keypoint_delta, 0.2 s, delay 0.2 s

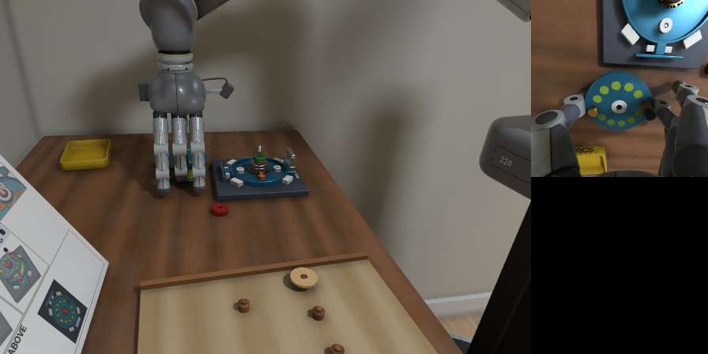R -150 319 673, 0 100 -3, 20 -3 -98, 85, tips 0 -58 176, 30 95 176, 0 51 178, -30 95 176. Base. Camera 1143, 2 46 89, 100 -5 0

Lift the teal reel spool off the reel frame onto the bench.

R500494501493502534508498463t500478501i500517491m500523500r500517491
